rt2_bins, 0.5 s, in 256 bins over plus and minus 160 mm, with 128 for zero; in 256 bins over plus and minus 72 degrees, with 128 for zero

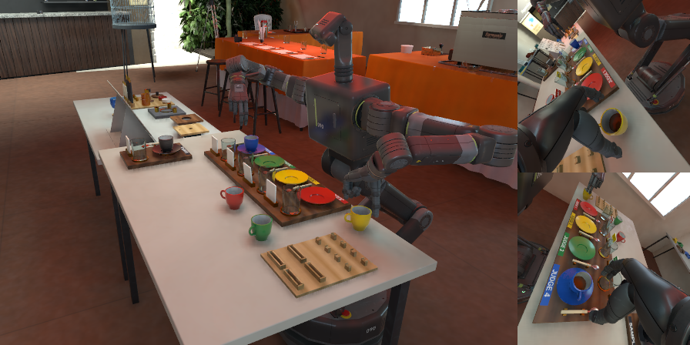R 300 -297 154, 0 0 -100, 36 93 0, 74, tips 14 2 124, 24 91 125, 6 92 126, -10 41 66, -21 39 59. L 247 376 81, 1 0 -100, 3 100 0, 96, tips 15 12 123, 23 -105 124, 6 -106 125, -10 -40 66, -22 -39 60. Base. Camera 976 1143 622, -42 -81 -40, -89 46 1

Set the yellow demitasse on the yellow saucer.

0 128 128 128 128 128 128 58 128 128 128 128 128 128 128 128 128 128 128 128 128 128 128 128 128 107 128 128 128 50 127 121 128 128 134 129 128 137 128 128 128 128 128 128 128 128 128 128
